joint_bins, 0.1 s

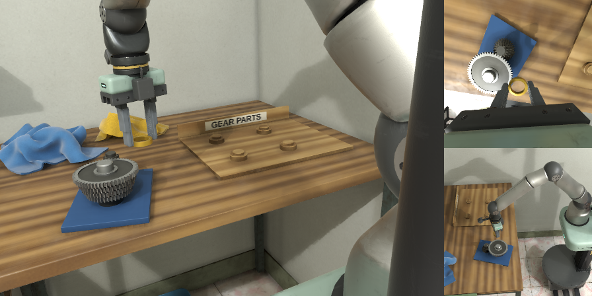R joints -18 34 -7 95 5 51 -8, 574 118 128, 0 0 -100, 28 -96 0, 41. Torso joints 485. Base. Camera -121 258 357, 85 -38 -35, -42 -90 -5

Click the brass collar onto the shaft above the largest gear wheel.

122 131 130 124 127 129 133 61 128 128 128 128
